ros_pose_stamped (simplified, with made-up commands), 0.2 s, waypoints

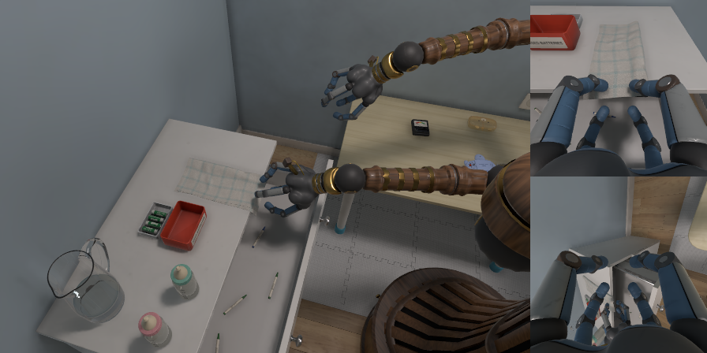R 749 114 324, 46 47 -76, -88 11 -46, 60, tips 0 -40 179, 40 0 179, 0 40 179, -40 0 179. L 609 443 210, 59 59 -55, 77 -22 59, 60, tips 0 40 179, 39 0 179, 0 -40 179, -40 0 179. Camera -5 759 1209, 54 -27 -80, -48 -88 -2
right_pose: {position: {x: 0.7490, y: 0.1140, z: 0.3245}, orientation: {x: -0.666, y: 0.660, z: 0.001, w: 0.348}}
right_gripper: {position: 0.0602}
right_thumb: {thumb_x: 0.0000, thumb_y: -0.0396, thumb_z: 0.1789}
right_index: {index_x: 0.0401, index_y: 0.0001, index_z: 0.1789}
right_middle: {middle_x: 0.0004, middle_y: 0.0402, middle_z: 0.1790}
right_ring: {ring_x: -0.0396, ring_y: -0.0002, ring_z: 0.1787}
left_pose: {position: {x: 0.6088, y: 0.4431, z: 0.2105}, orientation: {x: 0.622, y: 0.624, z: 0.474, w: 0.001}}
left_gripper: {position: 0.0598}
left_thumb: {thumb_x: 0.0000, thumb_y: 0.0396, thumb_z: 0.1792}
left_index: {index_x: 0.0392, index_y: 0.0001, index_z: 0.1789}
left_middle: {middle_x: 0.0003, middle_y: -0.0398, middle_z: 0.1793}
left_ring: {ring_x: -0.0397, ring_y: 0.0002, ring_z: 0.1792}

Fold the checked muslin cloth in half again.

right_pose: {position: {x: 0.7496, y: 0.1139, z: 0.3240}, orientation: {x: -0.665, y: 0.660, z: 0.001, w: 0.349}}
right_gripper: {position: 0.0608}
right_thumb: {thumb_x: 0.0000, thumb_y: -0.0397, thumb_z: 0.1789}
right_index: {index_x: 0.0399, index_y: 0.0002, index_z: 0.1789}
right_middle: {middle_x: 0.0004, middle_y: 0.0401, middle_z: 0.1791}
right_ring: {ring_x: -0.0395, ring_y: -0.0002, ring_z: 0.1794}
left_pose: {position: {x: 0.6122, y: 0.4470, z: 0.1959}, orientation: {x: 0.619, y: 0.620, z: 0.482, w: 0.000}}
left_gripper: {position: 0.0601}
left_thumb: {thumb_x: 0.0000, thumb_y: 0.0397, thumb_z: 0.1792}
left_index: {index_x: 0.0395, index_y: 0.0001, index_z: 0.1790}
left_middle: {middle_x: 0.0004, middle_y: -0.0404, middle_z: 0.1795}
left_ring: {ring_x: -0.0403, ring_y: 0.0005, ring_z: 0.1793}
